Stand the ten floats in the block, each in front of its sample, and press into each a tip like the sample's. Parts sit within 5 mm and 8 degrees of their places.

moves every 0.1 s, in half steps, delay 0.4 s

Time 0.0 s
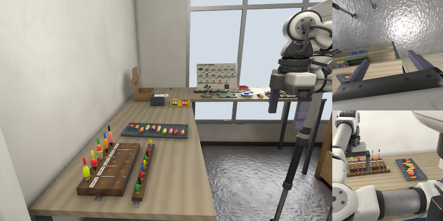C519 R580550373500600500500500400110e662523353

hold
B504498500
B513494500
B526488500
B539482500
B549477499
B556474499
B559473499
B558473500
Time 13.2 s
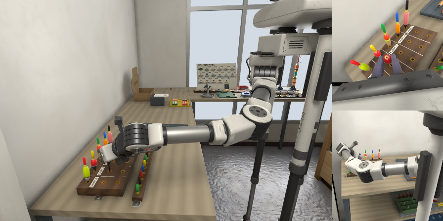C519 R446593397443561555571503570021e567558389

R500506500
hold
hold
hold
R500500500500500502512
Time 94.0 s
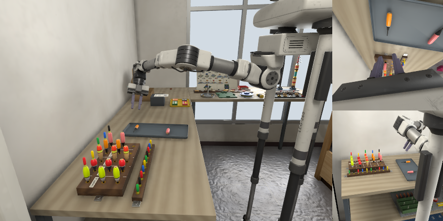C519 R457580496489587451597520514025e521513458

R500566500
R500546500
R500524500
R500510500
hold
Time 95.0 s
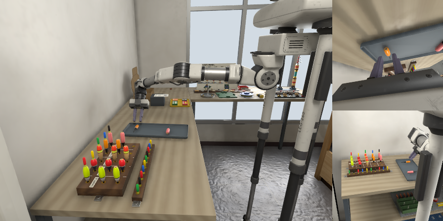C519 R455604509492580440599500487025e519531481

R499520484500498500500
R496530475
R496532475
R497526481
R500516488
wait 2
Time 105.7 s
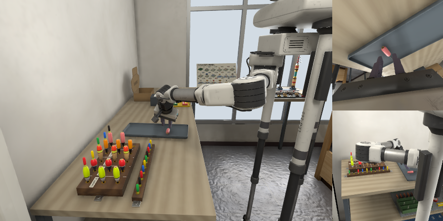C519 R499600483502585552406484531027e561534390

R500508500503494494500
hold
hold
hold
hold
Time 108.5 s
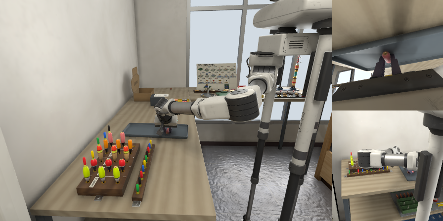C519 R500611490507579561401500512017e558544392

R492472488470510511500
R485484481465510514500
R480490474463510514500
R472490463461510513500
R465488455461512515500e478442531
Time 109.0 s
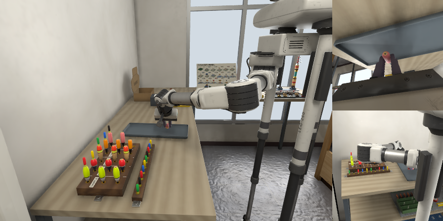C519 R500602489506584554401498513017e556535392

R459484446463512516500
R454484439463510514500
R447482432463510514500
R443480429461510515500
R442478425461510515500e491482517
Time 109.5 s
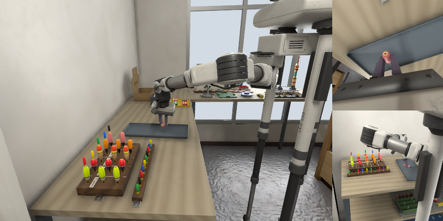C519 R494599481498597524403492524017e550517400

R444478425463510516500e490496512
R446480428463510514500e490500510
R447480432461510515500e488502510
R452482439461510515500e488502512
R457486446463512516500e488506510
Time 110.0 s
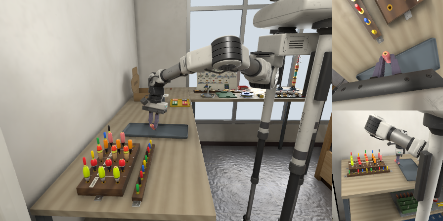C519 R480594464486599492407489536017e547507406

R464488453463512514500e488510508
R472490463463510514500e485502516
R479492472461510515500e481492525
R483496481461510515500e481490527
R490504486465510514500e480512519
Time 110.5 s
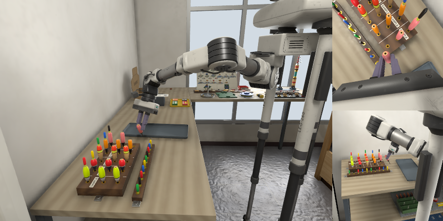C519 R466589447469587461413492549017e544508409

R494510491472508511500e482528509
R499512496481506507500e487526504
R500506500
R500502500496500501500
hold
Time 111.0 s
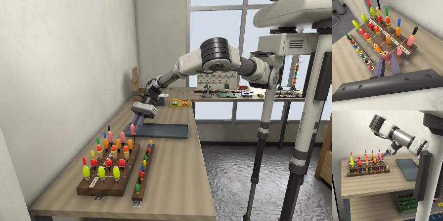C519 R462588441455566439419498558017e539510414

R500502500500500500500
hold
hold
hold
R500506500502500500500
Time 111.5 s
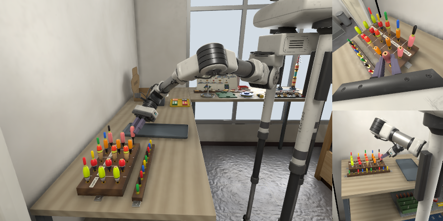C519 R461589440452560436420501560017e538511415

R498512500
R498518500
R500522500
R500524502
R500524500
R500520500
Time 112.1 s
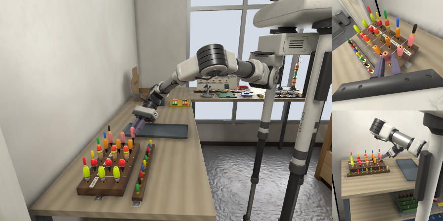C519 R461591440452561437420500560017e537513415

R500514500
hold
hold
R500502500502500500512
hold
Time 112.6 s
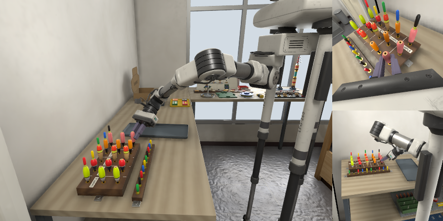C519 R461596440452561437420500560017e536516415

hold
hold
hold
hold
R500498500
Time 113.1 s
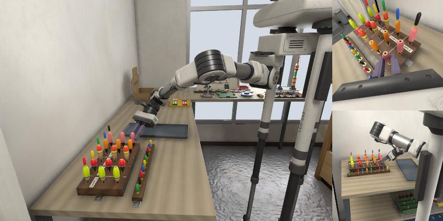C519 R461597441452561437420499560029e536516415

R502496502
R505490505500502498500
R514476511503510492500
R522462514507520485500
R531452507509528481500e550454460
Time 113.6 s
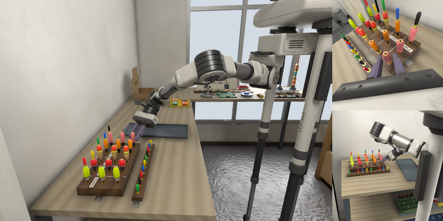C519 R461597441452561437420499560029e536516415

R537450496510530477492e568468439
R537460472510532475500e580492425
R531474451512532476500e589512418
R523496425512532476500e592516425
R516510411512532476500e588512438
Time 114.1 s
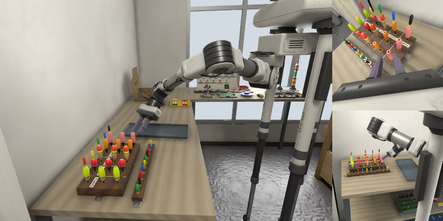C519 R468587442451570449432505573029e546508407

R511520402510532475500
R509522402510532475500
R509524400510532475500
R509522400512532478500
R511522404512532478500
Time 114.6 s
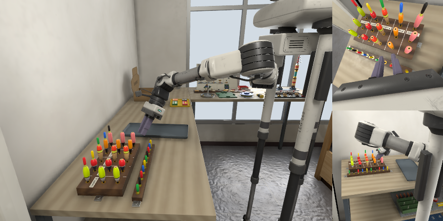C519 R473585426455584468454509588021e564510391

R510522410510534475500
R507522424510534475500
R507522438510532477500
R505526458507526483500
R504530474504518487500
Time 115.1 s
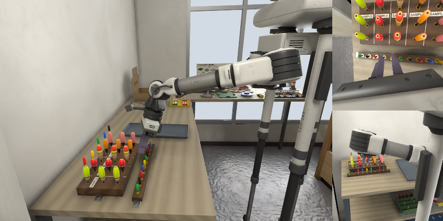C519 R476592399470595490485506599021e578517383

R502526488
R501516496
R500506500
hold
hold
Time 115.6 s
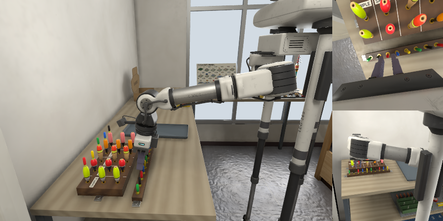C519 R477599389483599501505500600021e575524383

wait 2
R500510500
R500520500
R500532500
R500536500
R500528502500502500500
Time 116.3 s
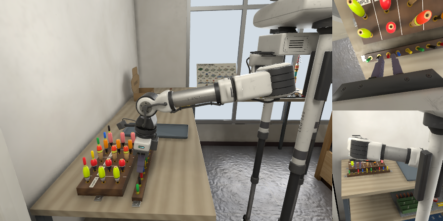C519 R477600389483599500505501600021e575524383

R500516500
R500506500
hold
hold
R500500500500500500479
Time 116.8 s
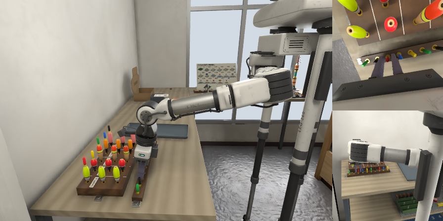C519 R477607389483599500506501600021e574528383

hold
hold
hold
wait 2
R500496500
R500490500
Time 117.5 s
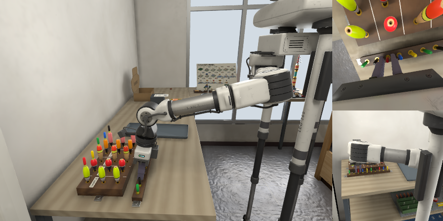C519 R477607389483599500506501600008e574528383

R500472500
R498450500
R487432496
R469428493
R448436487
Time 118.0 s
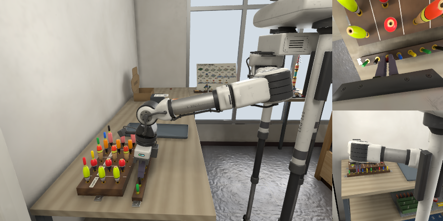C519 R477606389483599500506501600007e574528383

R428452481
R414462479
R408468478498500500500
R414472479
R426478481
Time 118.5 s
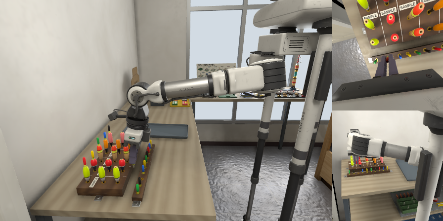C519 R469590387483599501506500600007e570522385

R448488485
R471498491
R487506496
R494506497
R498506498
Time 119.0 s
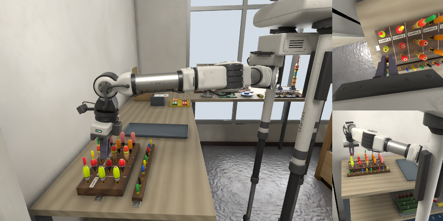C519 R448582382484599500506501600007e545524403

hold
hold
hold
hold
hold
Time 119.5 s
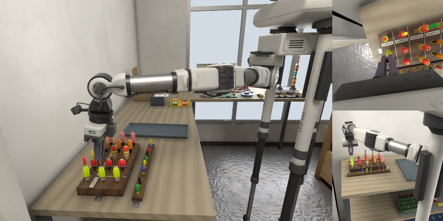C519 R446583381484599500506501600007e543525405

R498502502
R497504504
R497506504
R498506502
R500510500
R500514500
R500516498
R500518498
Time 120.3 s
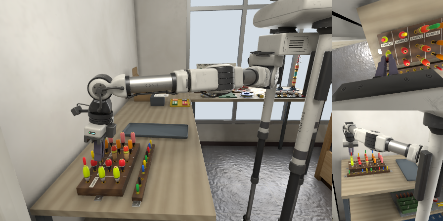C519 R445584382484599500506501600007e542526405

R502522498
R504526499
R504520499
R502518498
hold
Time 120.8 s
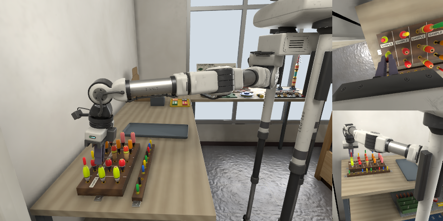C519 R446588382483599500506501600007e543528405

hold
R500510500500500498510
R500502498500500498513
R500500498
hold
hold
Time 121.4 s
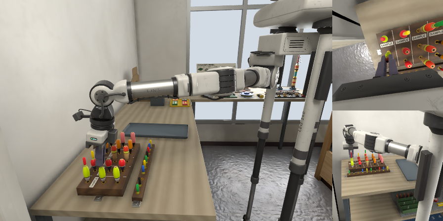C519 R446588382483599500506501600007e543528404

R500500500
hold
hold
hold
hold
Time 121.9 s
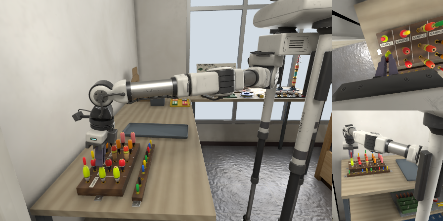C519 R446588381484599500506501600007e543528404

R500496500
R500488500
R502470502
R505454505
R523452518
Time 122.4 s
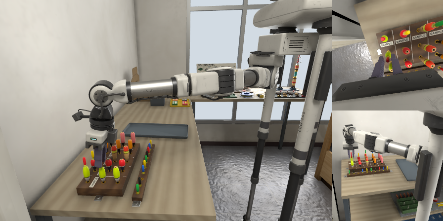C519 R446588381484599500506501600020e543528404

R543462532
R563484548
R573508558
R578538562
R579558561
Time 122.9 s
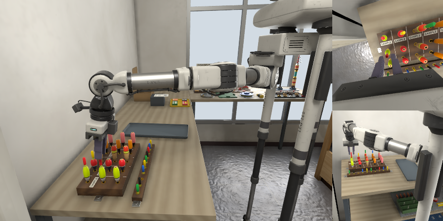C519 R449580384484599500506501600020e549521399

R577572560
R572576555
R554568542
R534558526
R516554513
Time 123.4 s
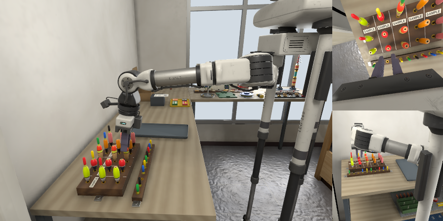C519 R468586398483599499506502600020e568518387

R505554505
R500540502
R500524500
R500510500
hold
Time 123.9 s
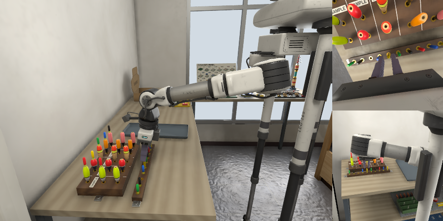C519 R478602405483599500506501600020e572523384

hold
hold
hold
R500500500500500500479
hold
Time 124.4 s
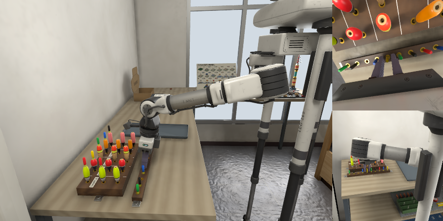C519 R478607406484599500506501600020e572525384

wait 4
R500496500
R500488500
R498472498
R496450497
R487434496
